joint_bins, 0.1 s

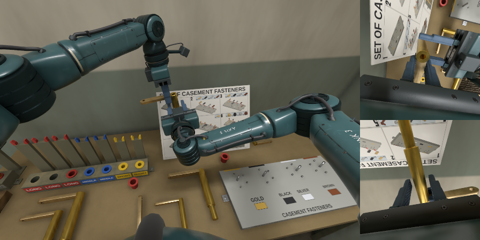R joints 82 28 -108 114 -15 -90 97, 558 -72 269, 100 -1 -1, 1 98 -18, 38. L joints 100 -1 -88 49 103 -91 139, 559 -45 302, -1 -17 -98, -100 3 1, 20. Torso joints 483. Base. Camera 114 -14 571, 76 -12 -64, -16 -99 0

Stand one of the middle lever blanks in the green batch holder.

128 128 128 130 128 127 128 89 128 128 128 128 128 128 128 0 128 128 128 128
